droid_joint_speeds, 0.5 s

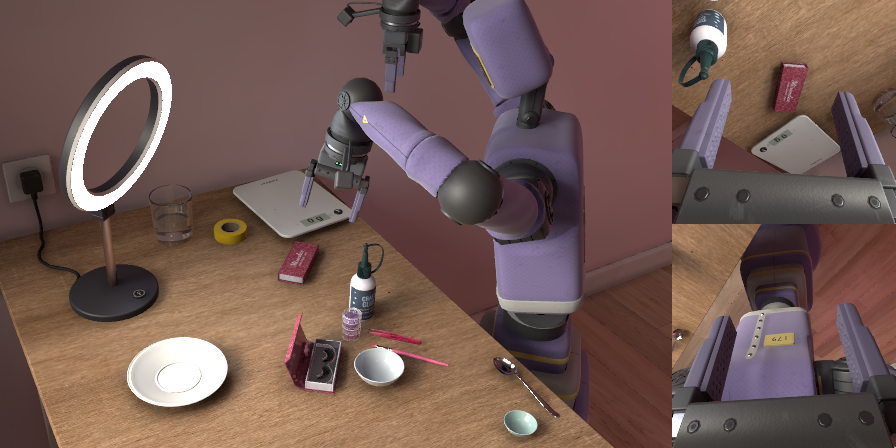R joints 149 23 -88 79 -48 115 -113, 322 -61 321, 0 0 -100, 0 -100 0, 68. L joints -9 122 47 109 115 -94 -45, 354 247 224, 20 9 -98, 98 8 21, 68. Torso joints 192. Camera 96 1264 859, 20 -82 -54, -97 -26 4

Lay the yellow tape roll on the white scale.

[-0.01, 0.01, 0.00, 0.01, 0.00, -0.01, 0.00, 0.00, -0.51, -0.39, 0.44, 0.46, -0.66, 0.38, -1.73, 0.00, 0.002]
